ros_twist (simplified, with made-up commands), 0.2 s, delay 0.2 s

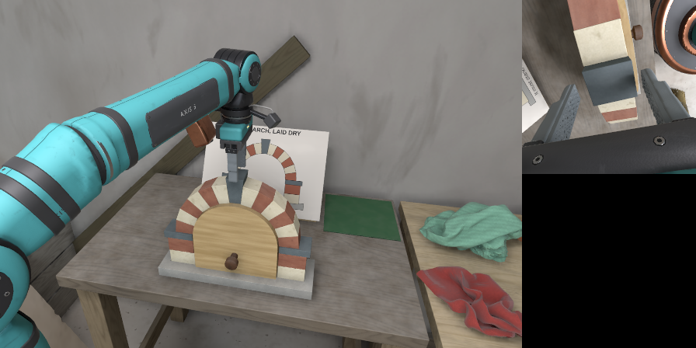R 470 -267 318, 0 0 -100, -97 26 0, 66. Base. Camera -253 -265 696, 88 -7 -48, -7 -100 2

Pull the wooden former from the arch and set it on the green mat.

twist: {linear: {x: 0.002, y: -0.003, z: 0.004}, angular: {x: 0.00, y: 0.00, z: 0.00}}
gripper: {position: 0.066}
cmd_vel: {linear: {x: 0.000, y: 0.000}, angular: {z: 0.00}}
